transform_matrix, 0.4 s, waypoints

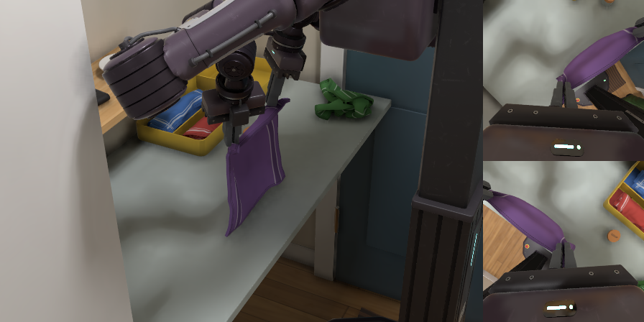R 299 -52 243, 20 17 -96, 67 -74 0, 4. L 298 126 243, 19 -17 -97, -67 -74 0, 4. Base. Camera -323 1167 995, 42 -72 -55, -88 -48 -3
right matrix: 0.715 0.671 0.198 0.299 0.648 -0.742 0.173 -0.052 0.263 0.005 -0.965 0.243; gripper: 0.004
left matrix: 0.716 -0.673 0.188 0.298 -0.650 -0.740 -0.173 0.126 0.256 0.001 -0.967 0.243; gripper: 0.004
base: 0.000 0.000 0.000

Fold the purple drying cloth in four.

right matrix: 0.714 0.672 0.195 0.318 0.649 -0.740 0.175 -0.052 0.262 0.002 -0.965 0.214; gripper: 0.005
left matrix: 0.715 -0.673 0.189 0.317 -0.650 -0.740 -0.173 0.126 0.256 0.001 -0.967 0.215; gripper: 0.005
